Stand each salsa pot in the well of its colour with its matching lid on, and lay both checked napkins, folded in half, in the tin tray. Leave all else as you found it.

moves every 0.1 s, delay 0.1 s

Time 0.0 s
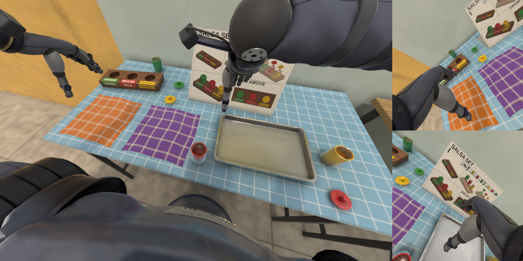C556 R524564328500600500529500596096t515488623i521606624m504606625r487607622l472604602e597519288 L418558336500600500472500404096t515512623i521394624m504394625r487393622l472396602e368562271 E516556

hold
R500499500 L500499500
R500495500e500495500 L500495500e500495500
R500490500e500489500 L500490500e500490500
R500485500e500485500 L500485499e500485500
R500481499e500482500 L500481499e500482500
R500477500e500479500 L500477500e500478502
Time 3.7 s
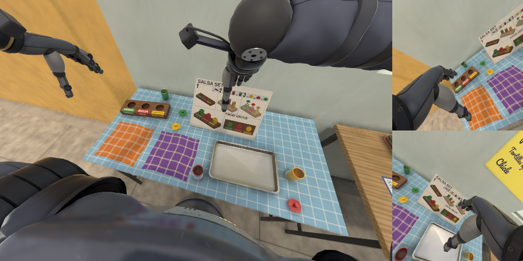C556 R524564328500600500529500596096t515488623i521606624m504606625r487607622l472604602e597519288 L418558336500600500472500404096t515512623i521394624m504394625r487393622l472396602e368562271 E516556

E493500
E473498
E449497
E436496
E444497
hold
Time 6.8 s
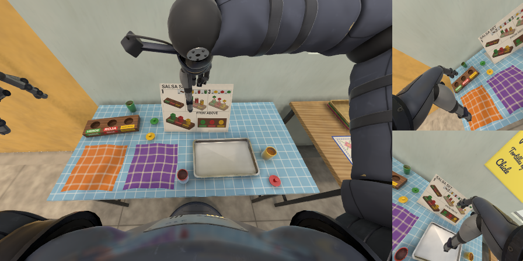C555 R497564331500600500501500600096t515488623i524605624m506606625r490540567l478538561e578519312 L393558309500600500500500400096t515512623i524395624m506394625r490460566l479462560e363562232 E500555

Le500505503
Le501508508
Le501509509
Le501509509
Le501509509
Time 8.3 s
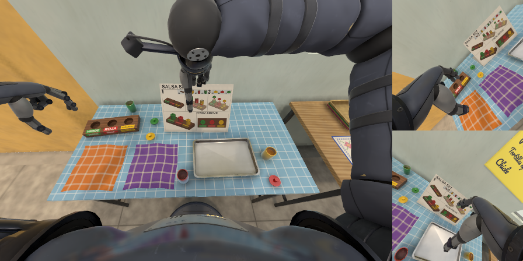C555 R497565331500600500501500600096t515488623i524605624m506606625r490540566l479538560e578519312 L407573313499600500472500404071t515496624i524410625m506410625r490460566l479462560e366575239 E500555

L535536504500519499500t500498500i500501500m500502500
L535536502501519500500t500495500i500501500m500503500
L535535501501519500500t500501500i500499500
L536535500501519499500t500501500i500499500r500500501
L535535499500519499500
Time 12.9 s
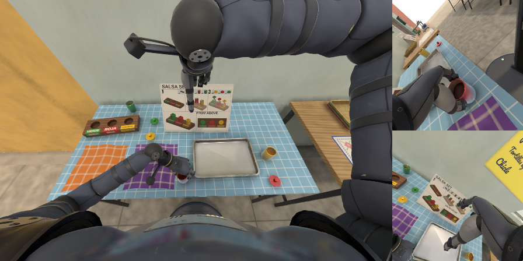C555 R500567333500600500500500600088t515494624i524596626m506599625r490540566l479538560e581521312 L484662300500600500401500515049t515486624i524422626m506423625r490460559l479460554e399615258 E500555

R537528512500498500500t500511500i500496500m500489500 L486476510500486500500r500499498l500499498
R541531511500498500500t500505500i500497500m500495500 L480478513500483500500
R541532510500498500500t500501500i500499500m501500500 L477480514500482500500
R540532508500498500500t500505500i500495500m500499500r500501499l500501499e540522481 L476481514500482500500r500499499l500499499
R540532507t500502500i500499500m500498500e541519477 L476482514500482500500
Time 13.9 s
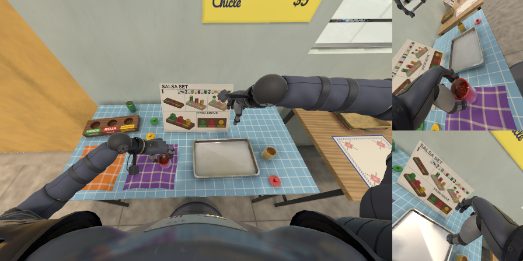C555 R543601340500600500493500600068t515505624i524588625m506589625r490541566l479539559e621545289 L460641314500600500412500452047t515486624i524422625m506425625r490458556l478458551e383603249 E500555

R541533498e524512465 L475484515500482500500
R541533497500499500500 L475484515500482500500
R542533496500498500500 L475484516500482500500
R542533495500498500500 L476484516500483500500e496496496
R541532494500498500500 L476484515501483501500
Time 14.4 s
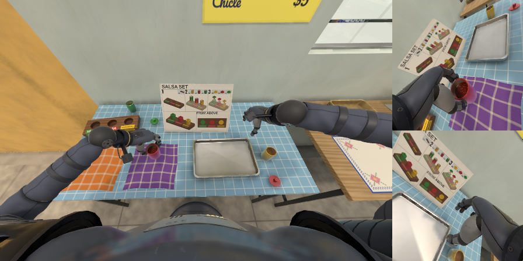C555 R565619338500600500490500599068t515505624i524588625m506589625r490541566l479539559e633551269 L447633323501600500433500426047t515486624i524422625m506425625r490458556l478458551e379599246 E500555

R541533493500498500500 L477486514500483501500
R541533492 L481488512500486500500
R540533490500498500500 L487492508500491500500
R539533489 L494496504
R539533487500498500500 L499498501500499501500
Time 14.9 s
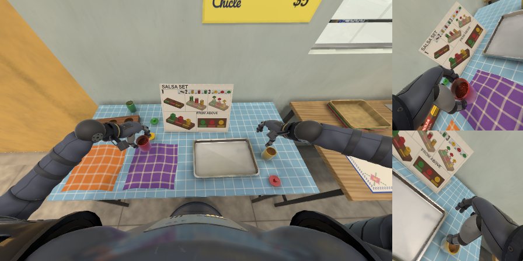C555 R587637334500600500486500599068t515505624i524588625m506589625r490541566l479539559e638554254 L438628328500600500449500414047t515486624i524422625m506425625r490458556l478458551e378598246 E500555

R539533486501498500500
R535532486
R527527488500499500500
R517519492
R508509496
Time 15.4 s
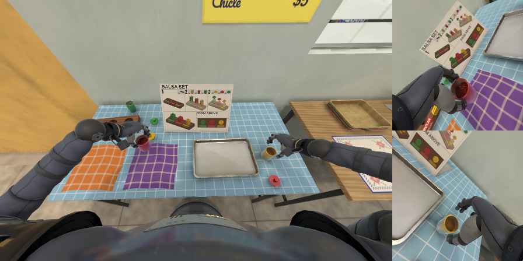C555 R603652327499600500483500599068t515505624i524588625m506589625r490541566l479539559e638554248 L438628328500600500450500414047t515486624i524422625m506425625r490458556l478458551e378598246 E500555

hold
hold
hold
hold
R498506506
R498512510
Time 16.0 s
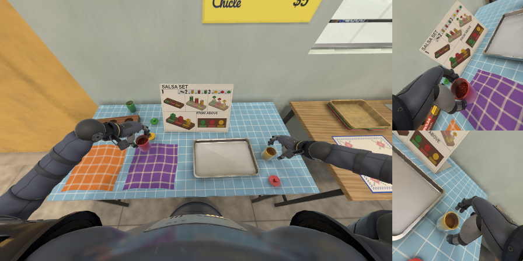C555 R603654328500600500483500599068t515505624i524588625m506589625r490541566l479539559e638555250 L438628328500600500450500414047t515486624i524422625m506425625r490458556l478458551e378598247 E500555

R499518508
R500521504t500504500i500496500m500496500
R500521500t500505500i500495500m500495500
R499518499t500505500i500495500m500495500e497507510
R500510499t500505500i500495500m500495500
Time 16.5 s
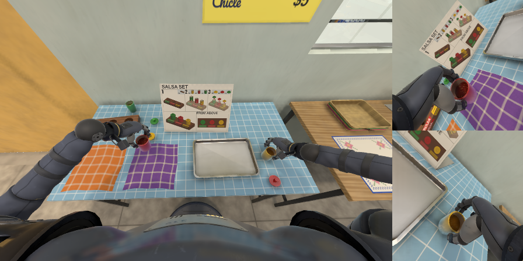C555 R603664330499600500483500599059t515510624i524584625m506584625r490541566l479539559e636560256 L438628328500600500450500414047t515486624i524422625m506425625r490458556l478458551e378598246 E500555

R500503500t500504500i500495500m500495500
Rt500504500i500495500m500495500
Rt500499500i500495500m500495500
Ri500499500m500498500
Rt500506500i499498500m500498500r500500499
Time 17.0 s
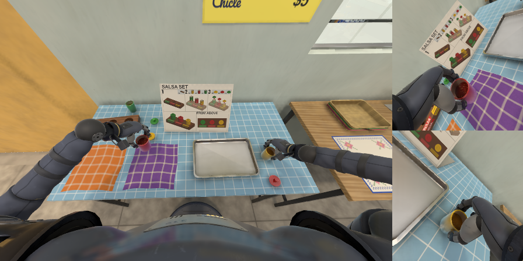C555 R603665330500600500483500599052t515511624i524578626m506578626r490541566l479539559e636560257 L438628328500600500450500414047t515486624i524422625m506425625r490458556l478458551e378598246 E500555

Rt501515499i499496500m500496499r500500497l500500498
Rt501519498i499492499m500492498
Ri499491499r500500497l501500497
Rt500518497i499489498m500489497r500500497
Rr500500497l501501498
Rr500500497l500500498
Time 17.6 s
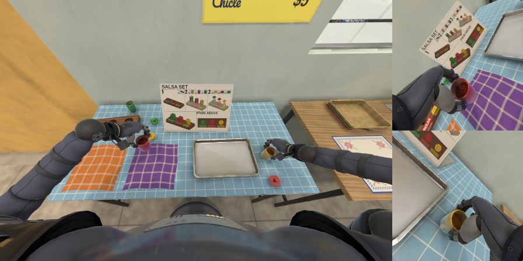C555 R603665330500600500483500599049t515514624i524578625m506578625r490540562l479540556e636560257 L438628328500600500450500414047t515486624i524422625m506425625r490458556l478458551e378598246 E500555

R500497500m500490498r500500497l500500498
R500485500
R501470500t501518497m500491498r500501497l500501498
R501456500
R499449499
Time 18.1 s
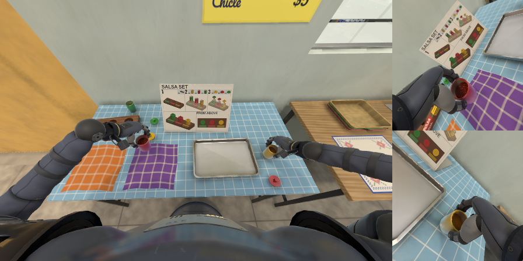C555 R603654330500600500484500599049t515513624i524577625m506577625r490541558l479541553e638555251 L438628328500600500450500414047t515486624i524422625m506425625r490458556l478458551e378598246 E500555

R499448499r500501499l500501498 Lt502482497m500505499
R499450499
R500457500
R500467500r499501499
R500482500
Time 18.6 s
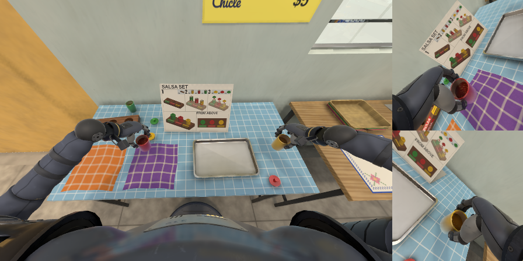C555 R603630330500600500483500599049t515513624i524577625m506577625r490542556l478542551e639551239 L438628328500600500450500414047t515485624i524421625m506425625r490458556l478458551e378598246 E500555

hold
R500499500
hold
hold
B500500504
B500500512
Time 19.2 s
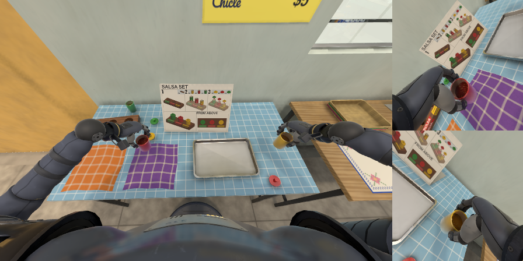C555 R603628329500600500483500599049t515513624i524577625m506577625r490543556l478542551e639550238 L438628328500600500450500414047t515485624i524421625m506425625r490458556l478458551e378598246 E500555

B500500521
B500500529
R499499501 L498500500 B500500537
R499499501500499500500 B500500545
R499499500 L499499499 B500500552
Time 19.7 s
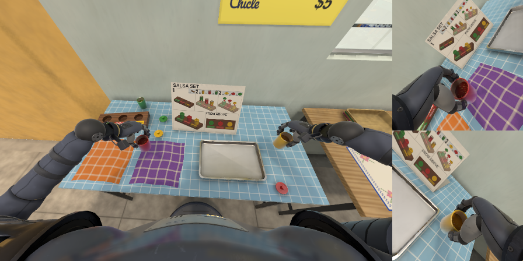C555 R603628330499600500482500598049t515513624i524577625m506577625r490543556l478542551e639550235 L438628328500600500450500414047t515485624i524421625m506425625r490458556l478458551e378598249 E500555

B500500558
R499499500 B500500564
B500500569
R499499500 B500500573
B500500577
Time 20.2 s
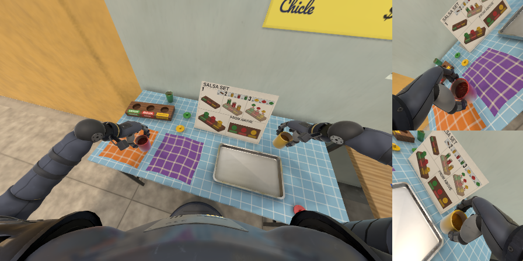C555 R602628330499600500483500598049t515513624i524577625m506577625r490543556l478542551e639550238 L438628328500600500450500414047t515485624i524421625m506425625r490458556l478458551e378597246 E500555

L499499499500499500500 B500500580
B500500582
B500500583
B500500584
B500500583
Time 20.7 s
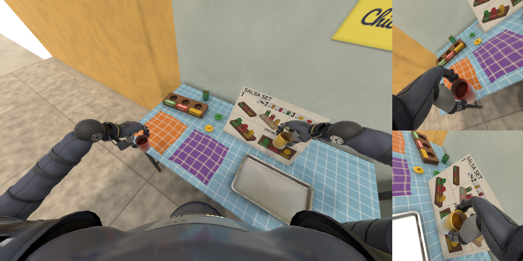C555 R602628330499600500483500598049t515513624i524577625m506577625r490543556l478542551e639550238 L438628328500600500450500413047t515485624i524421625m506425625r490458556l478458551e378597246 E500555

B500500582
B500500580
Rt502519498 B500500577
B500500572
B500500567
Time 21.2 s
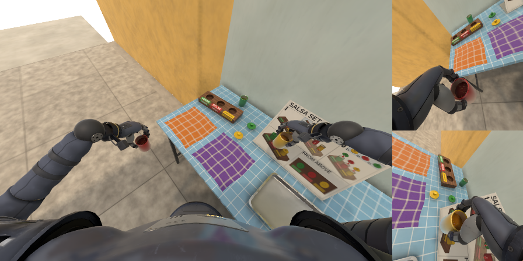C555 R602628330499600500483500598049t515513625i524577625m506577625r490543556l478542551e639550238 L438628328500600500450500413047t515485624i524421625m506425625r490458556l478458551e378597246 E500555

B500500562
B500500556
B500500549
L501499500 B500500542
R501499499 B500500534
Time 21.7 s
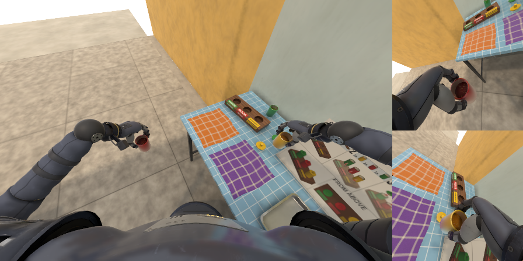C555 R602628330500600500483500598049t515513625i524577625m506577625r490543556l478542551e639550238 L438628328500600500450500413047t515485624i524421625m506425625r490458556l478458551e378597246 E500555

B500500526
R501500499 B500500518
R501500498 L501499500500501500500 B500500510
B504500503
B515500499
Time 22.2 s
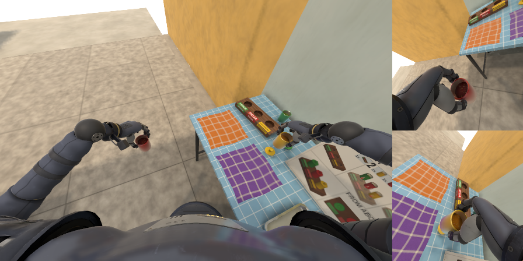C555 R603628330500600500483500598049t515513625i524577625m506577625r490543556l478542551e639550238 L438628328500600500450500414047t515485624i524421625m506425625r490458556l478458551e378598247 E500555

B531500499
B544500499
L500503507 B553500499
B555500499
B552500499
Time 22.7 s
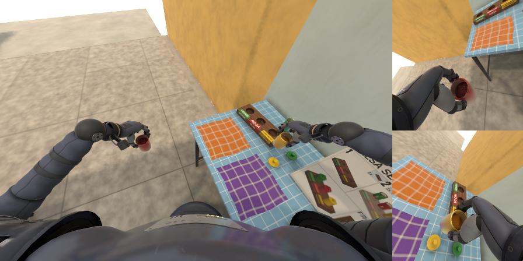C555 R603629329499600500483500598049t515513625i524577625m506577625r490543556l478542551e639550237 L438628328500600500450500414047t515485624i524421625m506425625r490458556l478458551e378598245 E500555

B542500499
R500497496 B529500499
Rt500519497i500491499 B513500500
hold
hold
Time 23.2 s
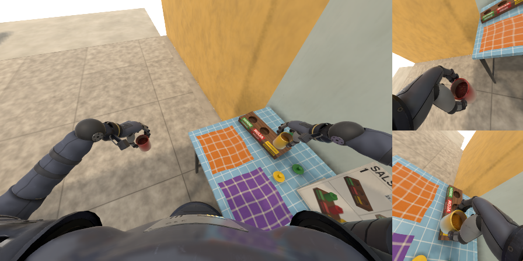C555 R603628329499600499483500598049t515513625i524577625m506577625r490543556l478542551e639550237 L438628328500600499450499414047t515485624i524421625m506425625r490458556l478458551e378598245 E500555

hold
hold
hold
hold
hold
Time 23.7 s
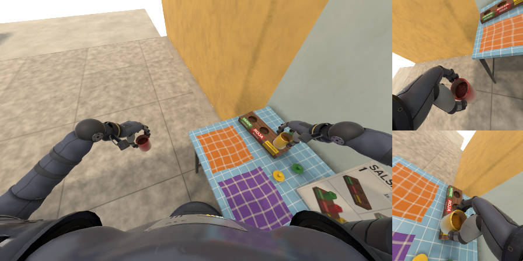C555 R603628329499600500483500598049t515514625i525577625m506577625r490543556l478542551e639550237 L438628328500600500450500414047t515485624i524421625m506425625r490458556l478458551e378598246 E500555

hold
R508507506
R517516515
R524523521 Lt501483498i498512498m501505499
R527527523
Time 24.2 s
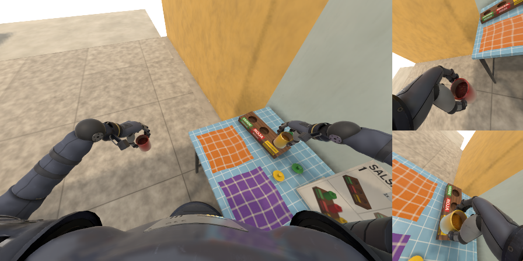C555 R609634335499600500482500598049t515513625i525577625m506577625r490543556l478542551e639551243 L438628328500600500450500414047t515485624i524421625m506425625r490458556l478458551e378598246 E500555

R528530522
R526530521t502519497
R520527516501501499500
R513523510
R506513504
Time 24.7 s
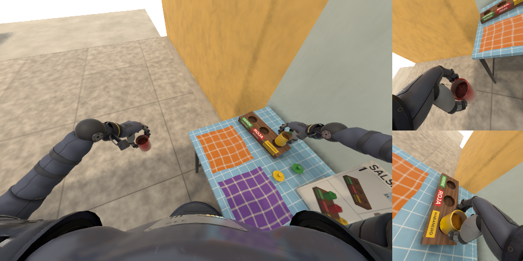C555 R621650344500600500483500599049t515514625i525577625m506577625r490543556l478542551e637555257 L438628328500600500450500414048t515486624i524422625m507425625r490458556l478458551e378598246 E500555

R502503501
hold
hold
hold
hold
R499506501
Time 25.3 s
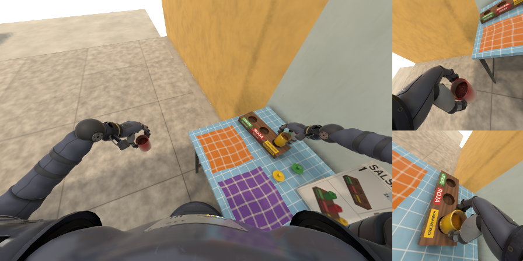C555 R621651345500600500483500599049t515514625i525577625m506577625r490543556l478542551e637556257 L438628328500600500450500414048t515486624i524422625m507425625r490458556l478458551e378598246 E500555

R498513502
R498517501
R500516501
R500513499
R500508500
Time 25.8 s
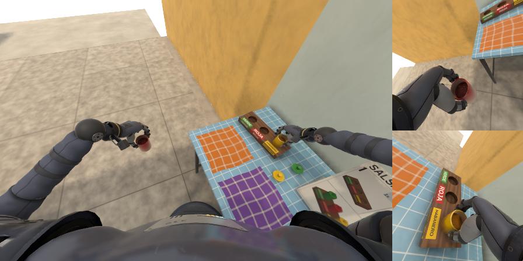C555 R621659345500600500483500599049t516514625i525577625m506577625r490543556l478542551e635559262 L438628328500600500450500414048t515486624i524422625m507425625r490458556l478458551e378598246 E500555

hold
hold
hold
R500500500t501509499i499495499m500495499
R500499500t500501500i500500501m500499500
R500498499t500499500i500502500m500502500
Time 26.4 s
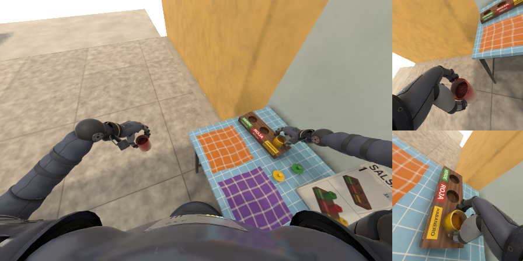C555 R621660346500600500483500599050t516513625i525578625m506578625r490543556l478542551e635559263 L438628328500600500450500414048t515486624i524422625m507425625r490458556l478458551e378598246 E500555

R500497499t500498500i500503500m500503500
R500495500t500497500i500504500m500504500
R500491500t500493500i500508500m500508500r500499502l500499501
R500483499i499507500r501497503l501498505
R500476499t500497500r500498506l500499504
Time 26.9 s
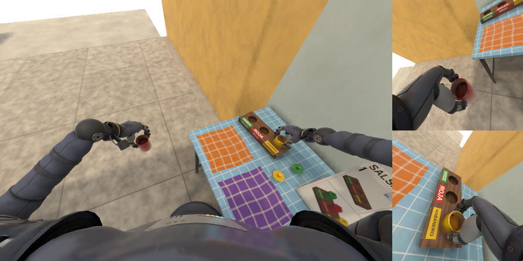C555 R621655345500600500483500599065t516506625i525586626m506586626r490541558l478540552e636558260 L438628328500600500450500414048t515486624i524422625m507425625r490458556l478458551e378598246 E500555

R500471500r500499504l501498504
R502470501t499500500i500501500m500501500r500500503l501499504
R512476507500506500500r500500502l501499504
R523487513499512500500r500500502e500494504
R531497519500514500500r500500502
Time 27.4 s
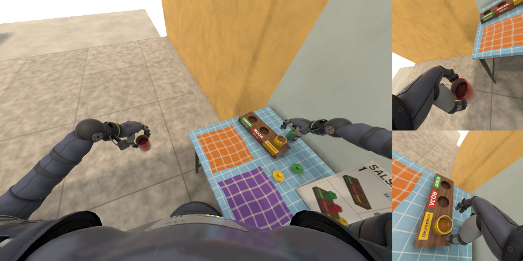C555 R628642350500600500494500600068t515505625i524588626m506588626r490540564l479539559e637554256 L438628328500600500450500414048t515486624i524422625m507425625r490458556l478458551e378598247 E500555

R535503521500515500500r500500502l500500501
R535508520500516500500r500500502
R535510520500516500500
R534513520500516500500
R532515519500515500500
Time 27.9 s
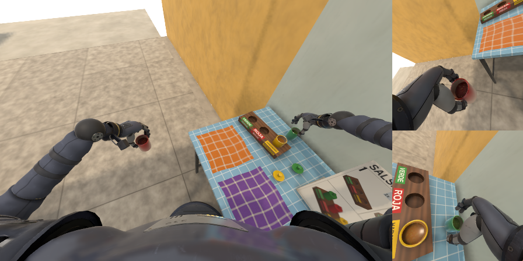C555 R644646359499600500521500598068t515505625i524588626m506588626r490540566l479539559e633557268 L438628328500600500450500414048t515486624i524422625m507425625r490458556l478458551e378598247 E500555

R525516514500512499500
R516516509500509499500
R508510504501505499500
R503503501501502500500
hold
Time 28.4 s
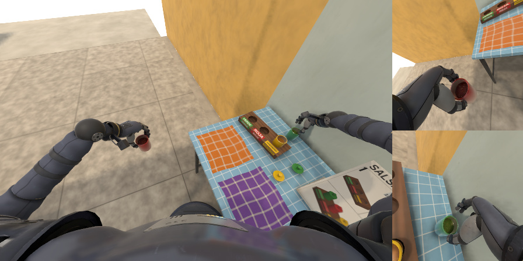C555 R652652363500600500534500594068t515505625i524588626m506588626r490540566l479539559e630561275 L438628328500600500450500414048t515486624i524422625m507425625r490458556l478458551e378598246 E500555

hold
R499512499
R499524498t500503500i500497500m500496500
R500529498t500504500i500496500m500495500
R501525499m500495500
